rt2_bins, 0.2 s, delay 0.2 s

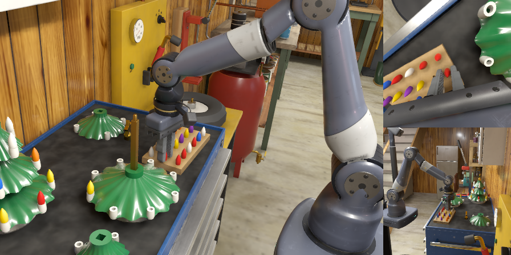R 496 81 35, -1 0 -100, 9 100 0, 19. Base. Camera 89 762 529, 40 -79 -46, -87 -49 9

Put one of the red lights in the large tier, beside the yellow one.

0 128 128 132 128 128 128 237 128 128 128
